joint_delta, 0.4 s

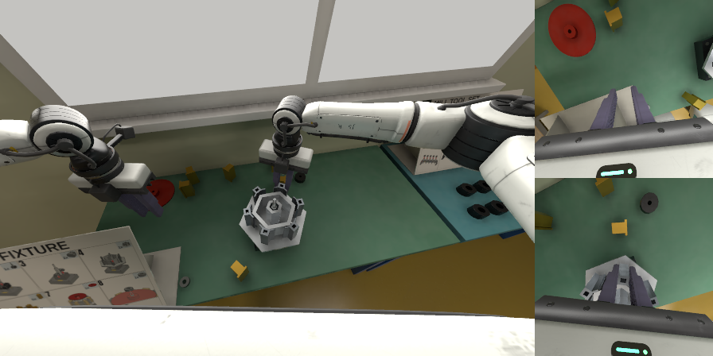R joints 86 17 -98 86 -93 81 -92, 473 -40 136, 0 0 -100, -30 -95 0, 21. L joints 101 73 -109 124 -92 81 -129, 363 315 175, 0 0 -100, 0 -100 0, 31. Torso joints 401. Base. Head 1 52. Camera 145 1 603, 62 1 -79, 2 -100 0

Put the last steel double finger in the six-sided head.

R499500499501499499501515 B500500500
